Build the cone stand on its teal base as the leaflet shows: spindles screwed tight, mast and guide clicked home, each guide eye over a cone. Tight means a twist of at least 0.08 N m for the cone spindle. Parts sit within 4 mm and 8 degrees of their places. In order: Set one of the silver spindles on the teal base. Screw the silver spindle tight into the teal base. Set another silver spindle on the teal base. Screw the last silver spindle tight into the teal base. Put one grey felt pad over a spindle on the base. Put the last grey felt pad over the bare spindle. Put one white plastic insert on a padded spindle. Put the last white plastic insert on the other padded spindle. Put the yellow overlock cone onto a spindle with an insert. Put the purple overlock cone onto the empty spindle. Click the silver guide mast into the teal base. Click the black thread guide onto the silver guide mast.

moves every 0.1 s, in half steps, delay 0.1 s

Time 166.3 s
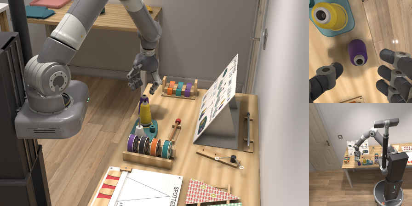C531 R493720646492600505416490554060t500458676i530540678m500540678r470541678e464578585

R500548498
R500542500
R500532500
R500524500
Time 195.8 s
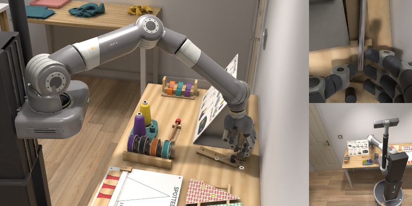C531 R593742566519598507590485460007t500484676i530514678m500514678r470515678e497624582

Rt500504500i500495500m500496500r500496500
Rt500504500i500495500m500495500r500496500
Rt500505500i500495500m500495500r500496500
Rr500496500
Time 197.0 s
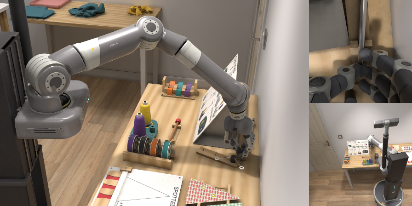C531 R593743566520598507590485460000t500491675i530505677m500508678r470508677e497626582

hold
hold
R500504500500498500500
R500504500500494500500m500494498
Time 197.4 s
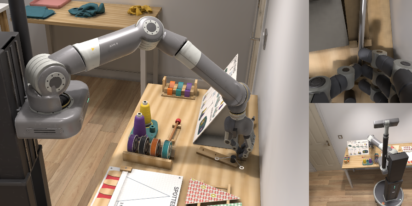C531 R593743565520598508590485460000t500491675i530505677m500510679r470508677e497625582

R500504500500492502500
R502504500500490502500
R502504498500488502500
R502504498500486500500
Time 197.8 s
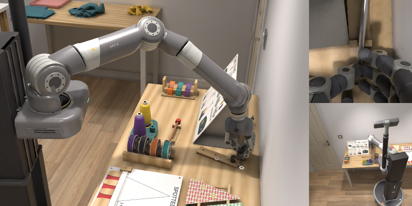C531 R594743565519598509593485466000t500491675i530505678m500510679r470508677e499625580

R504504499500486500500
R502504500500488502500
R502504500500490502500
R502504500500492500500
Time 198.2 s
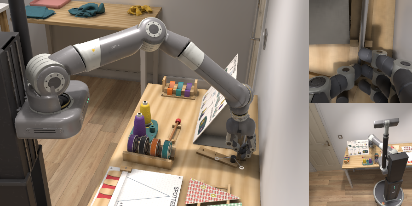C531 R594743565518598511596486475000t500491675i530505678m500510679r470508677e500625577

R502504500500494500500
hold
hold
R498504502498498500500
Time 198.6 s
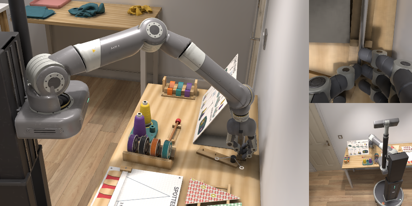C531 R595744565518598512596485477000t500491675i530505678m500510679r470508677e500625576

hold
hold
R500504502500496502500
R502504500500494502500
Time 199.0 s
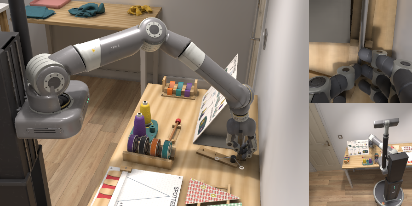C531 R595743565518598512597485478000t500491675i530505678m500510679r470508677e500625576

R502504500500494502500
R500504500500494500500
R500504500500494500500
hold
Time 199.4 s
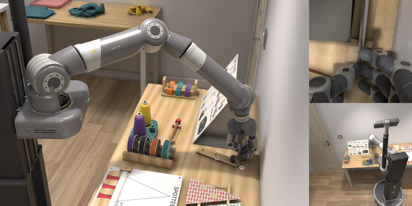C531 R595744565517598513597485482000t500491675i530505678m500510679r470508677e501625575

hold
hold
R498502502
hold
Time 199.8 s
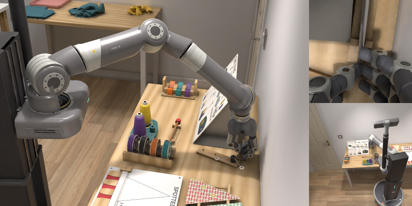C531 R595744565517598513597485483000t500491675i530505678m500510679r470508677e501625575

R500500502
hold
R500500500
hold
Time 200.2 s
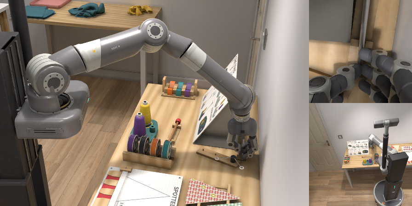C531 R595743565517598513597486483000t500491675i530505678m500510679r470508677e501625575

R500498500
hold
R500496500
R500496500i500499499m500494498
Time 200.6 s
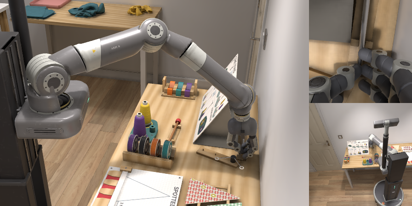C531 R595743565517598513597486483000t500491675i530504678m500510679r470508677e501625575

R502492502t500500499i500503499m500498498r500502500
R501488504t500493500i500510501m500504499r500507501
R501490504t500489500i500514501m500508499r500510501
Rm500508500r500509501
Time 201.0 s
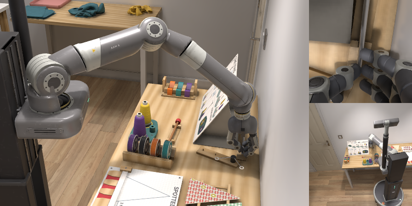C531 R595741566517598513597486483004t500486675i530512678m500513678r470513678e500624576

Rm500506500
Ri500503500
hold
hold
R502498511494504509500
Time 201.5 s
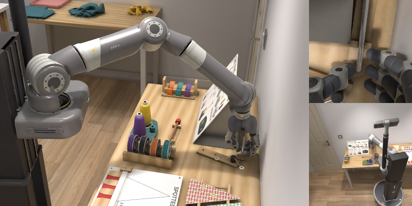C531 R595741566517598513597486483016t500480675i530518678m500518678r470518678e500624576

R504496523489510517500
R505498529489510517500
R506500527492508513500
R506498525495504507500
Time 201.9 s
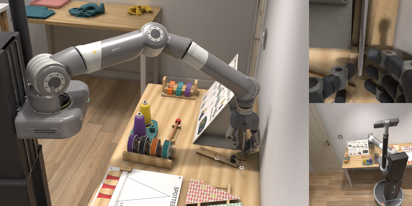C531 R596740571506600505597495477016t500480675i530518678m500519678r470518678e502633577

R506500527497502504500
R507500532
R509500532
R507500532498500500500
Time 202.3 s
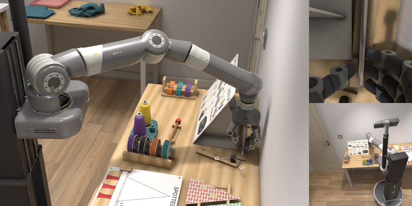C531 R598740577504600503597497476016t500480675i530518678m500519678r470518678e502638577

R507502532
R509502532
R510504528498500500500
R510504528
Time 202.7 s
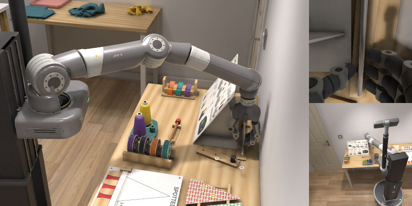C531 R600741584504600501597496476016t500480675i530518678m500519678r470518678e503643576

R508504528
R504504515
hold
R500500500
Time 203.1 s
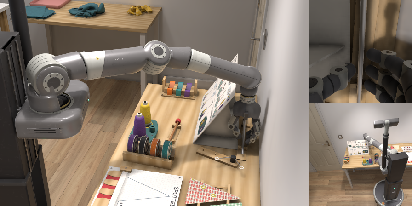C531 R601742588504600501597496476016t500480675i530518678m500519678r470518678e503646574

hold
hold
R500508500500498502500
R502514502
R502518502
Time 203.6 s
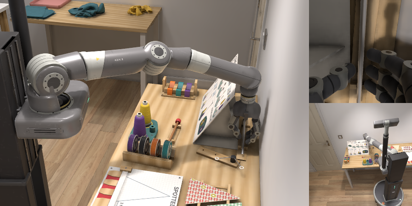C531 R601743588503600501597497477016t500480675i530518678m500519678r470518678e504649572

R500514502
R500512500
R502508500
R500506498
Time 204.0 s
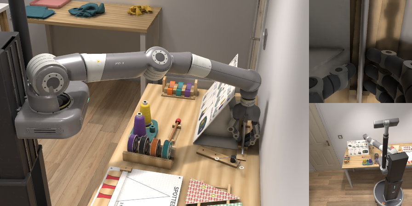C531 R601746588503600501597497477016t500480675i530518678m500519678r470518678e505652571

hold
hold
Rt500503500i500496500m500496500r500497500
Rt500504500i500495500m500495500r500496500
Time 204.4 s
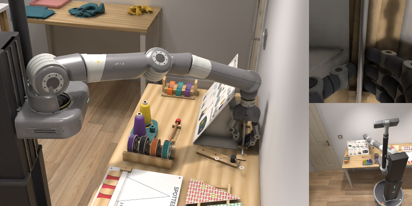C531 R601746588504600501597497477015t500480675i530518678m500518678r470518678e505652571

Rm500495500r500496500
Rt500504500i500495500m500495500r500496500
Rt500504500i500495500m500495500r500496500
Rt500499500i500499500m500499500r500496500
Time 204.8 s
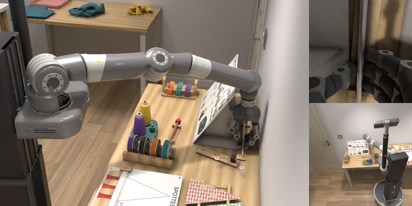C531 R601746588504600501597497477007t500483676i530513679m500513679r470514678e505651571

Rt500501500i500499500m500499500r500501500
Rt500513495i500493497m500493497r500495498
Rt500525488i500487494m500487494r500489495
Rt500533482i500482492m500482492r500483493
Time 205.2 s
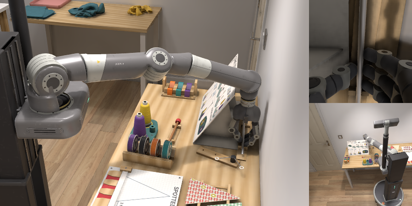C531 R601746588503600501597497477004t500485676i530511678m500512678r470513677e505652571

hold
Rr500483493
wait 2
R500492500
R500484498
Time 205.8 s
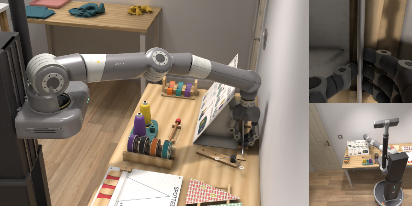C531 R601745588503600501597497477003t500485675i530511678m500512678r470512677e505651572

R499478496
R497478491502500500500
R497476481504498503500
R496472471503498505500e497476504
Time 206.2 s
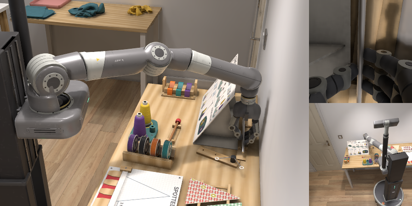C531 R600741586503600502597498478003t500485675i530511678m500512678r470512677e504646573

R493472465503500505500
R492472464506500503500
R487472455510500504500
R484470447512502504500
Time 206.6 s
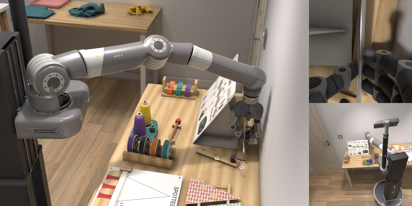C531 R598734576500600508597502478003t500485675i530511678m500512678r470512677e504637573

R482468445514504504500
R479468442516504503500
R471468431520506499500
R464466421527508498500
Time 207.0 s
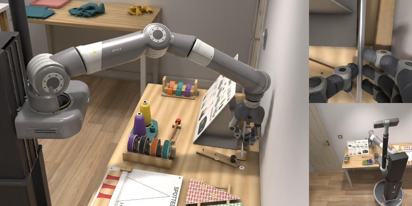C531 R594728565500598520597505475003t500485675i530511678m500512678r470512677e504623569

R457468416533510495500e499426443
R450470417538512492500e499428431
R439474424544512489500e498430411
R432474430551508484500e497438392
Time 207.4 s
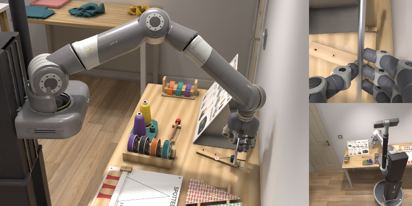C531 R583721548509588546595507469003t500485675i530511678m500512678r470512677e503607553

R419478447556504481500
R414480468558500477500
R411480498558492479500
R414482521555484482500
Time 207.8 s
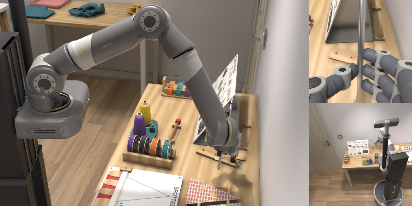C531 R562715542521554581596503473003t500485675i530511678m500512678r470512677e501599527

R421486540549478487500
R429488553540472490500e509536445
R433488562533468495500
R434492569531466499500
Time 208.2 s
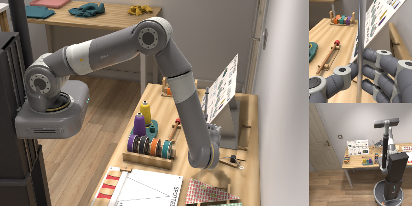C531 R545712555506528596600502493003t500485675i530511678m500512678r470512677e502604514

R438492571526462500500
R440492571522462501500
R442492574517460505500
R443494576514458504500e518532529
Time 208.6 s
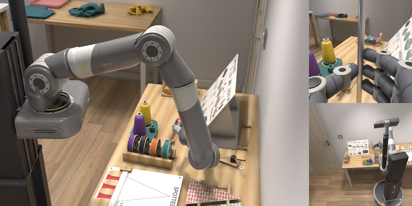C531 R531709571478513597598502522003t500485675i530511678m500512678r470512677e505611513

R443496576512458504500e518528541
R443496578509458506500
R443496576507458505500
R443498576506456503500
